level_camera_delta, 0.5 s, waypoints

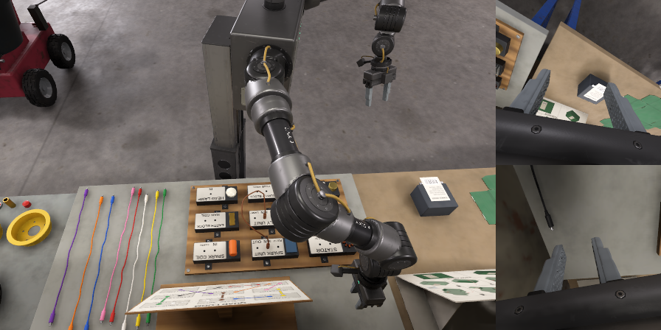R 312 896 223, 0 99 -15, -6 15 99, 34. L 499 751 905, 14 94 -31, 92 0 40, 70. Base. Camera 1032, 0 79 62, 100 0 0

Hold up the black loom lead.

R494563435499500499500 L500501501500500500499 B500500500
